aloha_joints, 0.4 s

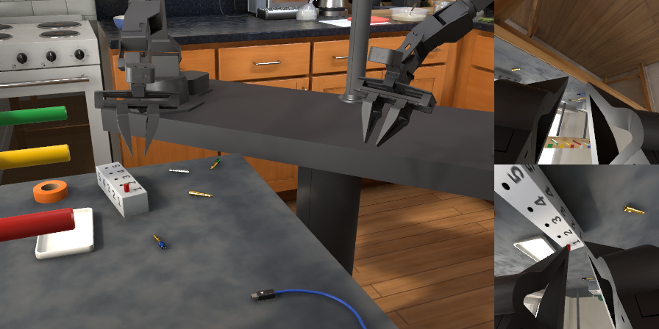R joints 29 19 100 1 35 -14, 505 -225 98, 39 22 -89, -65 76 -9, 21. L joints 65 0 128 -54 33 88, 308 159 114, 60 -22 -77, 33 94 -2, 23. Camera 1178 315 433, -83 -39 -40, -43 90 0
[1.126, 0.006, 2.241, -0.948, 0.577, 1.532, 0.35, 0.501, 0.330, 1.743, 0.017, 0.604, -0.243, 0.32]

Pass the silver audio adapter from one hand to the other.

[1.126, 0.006, 2.241, -0.948, 0.577, 1.532, 0.35, 0.472, 0.279, 1.817, 0.216, 0.665, -0.687, 0.35]
